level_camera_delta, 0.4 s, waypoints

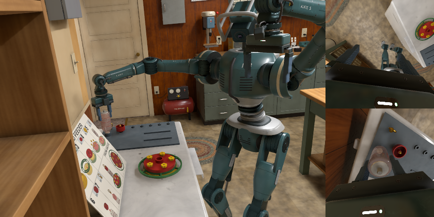R -365 529 1414, 0 100 0, 73 0 68, 55. L 291 209 799, 0 100 0, -67 0 74, 110. Base. Camera 653, -3 34 94, 100 8 0

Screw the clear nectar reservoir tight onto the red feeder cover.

R500485500500502500490 L500500500 B500500500
